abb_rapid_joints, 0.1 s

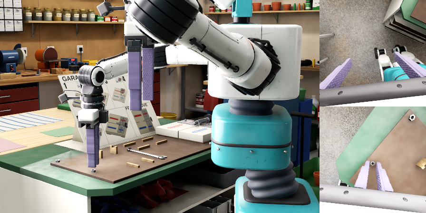R joints 89 25 -99 88 89 -81 62, 494 -101 40, 0 0 -100, 1 -100 0, 20. L joints 127 59 -88 130 127 -103 75, 280 220 283, 0 0 -100, 0 -100 0, 128. Torso joints 393. Base. Camera 85 1201 437, 16 -97 -17, -99 -16 0
T_ROB_R: MoveAbsJ [88.7,24.9,-98.6,87.5,88.8,-80.9,62.1], vmax, fine, tool0;
T_ROB_R: g_MoveTo 20.2;
T_ROB_L: MoveAbsJ [126.9,58.9,-87.9,129.7,126.9,-102.7,75.4], vmax, fine, tool0;
T_ROB_L: g_MoveTo 128.0;
Set_torso [392.8];
Set_base [0.0,0.0,0.0];

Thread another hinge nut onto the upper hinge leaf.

T_ROB_R: MoveAbsJ [87.4,24.7,-99.1,87.1,87.6,-79.7,62.1], vmax, fine, tool0;
Set_base [-0.1,0.0,0.0];
